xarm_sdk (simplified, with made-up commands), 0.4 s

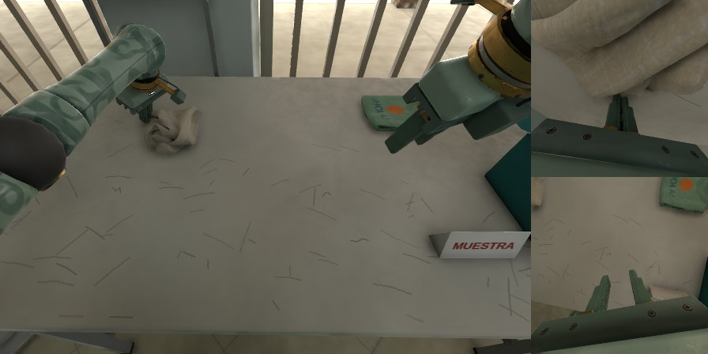R 464 -189 196, 32 12 -94, 37 -93 1, 34. L 750 312 20, 21 35 -91, -87 49 -1, 2. Base. Head 0 50. Camera 215 0 414, 64 0 -77, 0 -100 0
right.set_servo_cartesian([463.7, -188.7, 196.2, 179.5, -20.1, 21.9])
right.set_gripper_position(263)
left.set_servo_cartesian([750.4, 312.1, 20.1, -179.1, 24.3, -118.8])
left.set_gripper_position(15)
base.move(0.0, 0.0, 0.0)
head.move(0.0, 49.9)

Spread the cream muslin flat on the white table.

right.set_servo_cartesian([463.2, -188.8, 196.6, 179.4, -20.1, 21.9])
left.set_servo_cartesian([745.2, 309.7, 59.6, -178.7, 23.9, -118.3])
left.set_gripper_position(0)
base.move(0.0, 0.2, 0.0)
head.move(0.1, 49.8)
